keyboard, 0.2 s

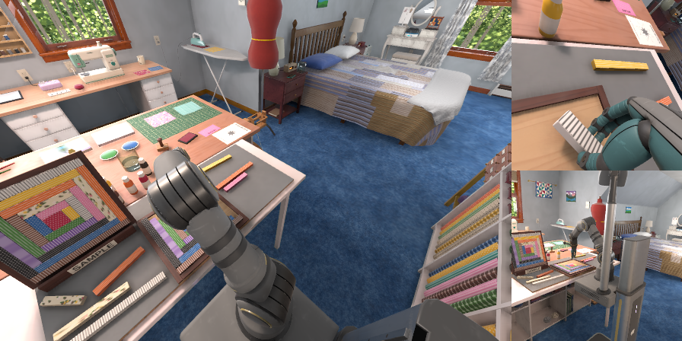R -243 597 488, -8 95 -31, 24 32 92, 18, tips 13 24 104, 20 54 105, 6 54 105. Base. Camera 669, 0 70 72, 100 0 0

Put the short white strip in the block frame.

> d16 f2 s12 k2 e8 x14
